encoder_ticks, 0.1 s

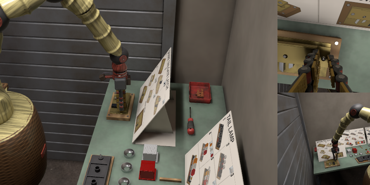R joints -31 23 40 87 -1 29 25, 505 288 65, 0 0 -100, 12 -99 0, 16. Torso joints 263. Base. Camera 647 -972 1078, -4 80 -59, 100 5 0
1692,2315,2499,3039,2042,2383,2332,16,263,0,0,2048

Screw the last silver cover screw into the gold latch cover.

1687,2302,2490,3043,2042,2401,2271,16,263,0,0,2048
